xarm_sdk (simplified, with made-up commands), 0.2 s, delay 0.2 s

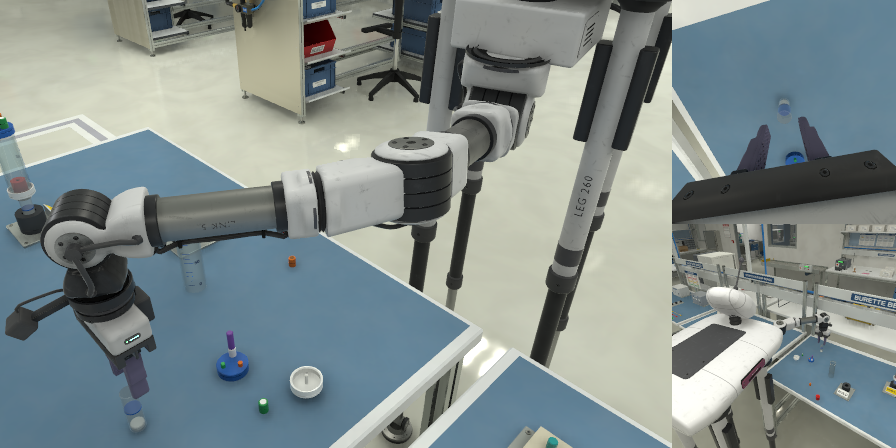R 873 -212 97, -1 1 -100, -20 -98 0, 40. Base. Camera 1116 260 642, -69 -46 -56, -56 83 1
arm.set_servo_cartesian([872.6, -211.7, 97.0, -179.8, 0.7, -11.7])
arm.set_gripper_position(310)
base.move(0.0, 0.0, 0.0)

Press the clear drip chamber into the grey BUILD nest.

arm.set_servo_cartesian([876.5, -213.0, 86.1, -179.8, 0.5, -11.6])
